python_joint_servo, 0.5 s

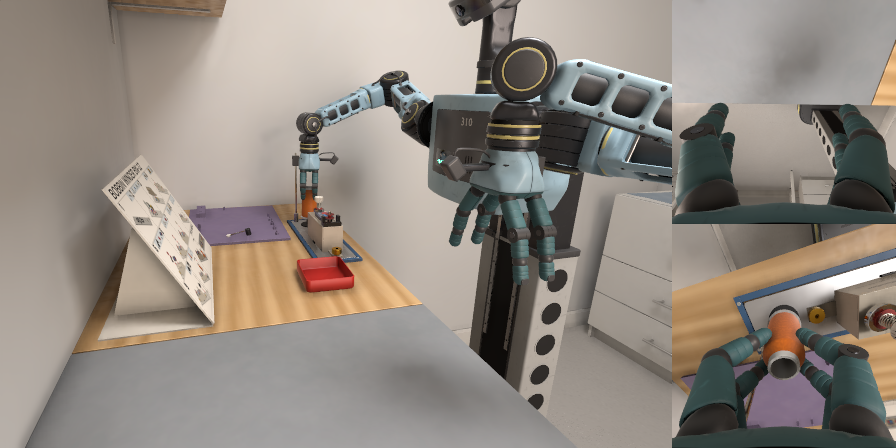R joints 31 115 -49 117 -77 68 113, 323 -485 111, 0 0 -100, 26 97 0, 23, tips 19 -20 130, 19 20 130, -19 20 130, -19 -19 130. L joints 100 103 -78 137 -75 106 -54, 285 360 220, 0 0 -100, 0 -100 0, 112, tips 19 66 131, 19 -66 131, -19 -66 131, -19 66 131. Torso joints 679. Base. Camera 641 776 406, -30 -91 -29, -95 30 2
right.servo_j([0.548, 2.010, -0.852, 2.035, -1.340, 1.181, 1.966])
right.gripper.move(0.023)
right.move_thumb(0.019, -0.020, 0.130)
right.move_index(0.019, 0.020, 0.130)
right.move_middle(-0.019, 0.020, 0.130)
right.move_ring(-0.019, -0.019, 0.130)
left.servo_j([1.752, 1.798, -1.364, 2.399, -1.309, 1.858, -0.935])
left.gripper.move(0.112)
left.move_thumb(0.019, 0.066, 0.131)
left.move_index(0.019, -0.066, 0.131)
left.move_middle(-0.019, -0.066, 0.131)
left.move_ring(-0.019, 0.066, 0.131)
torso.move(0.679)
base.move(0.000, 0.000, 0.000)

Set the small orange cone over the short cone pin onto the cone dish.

right.servo_j([0.541, 2.006, -0.864, 2.036, -1.348, 1.166, 1.976])
right.gripper.move(0.008)
right.move_thumb(0.017, -0.006, 0.125)
right.move_index(0.022, -0.002, 0.121)
right.move_middle(-0.016, -0.002, 0.121)
right.move_ring(-0.016, 0.002, 0.121)
